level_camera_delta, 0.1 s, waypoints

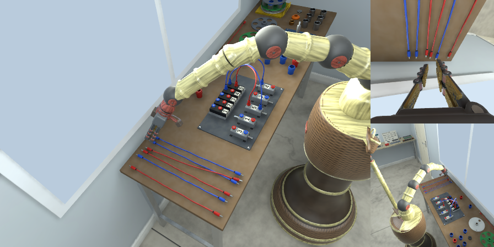R -278 1025 764, -50 86 -4, -29 -21 -93, 23. Base. Camera 2012, -9 78 62, 99 11 0

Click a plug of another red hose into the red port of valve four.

R481506506501514503500 B501500500
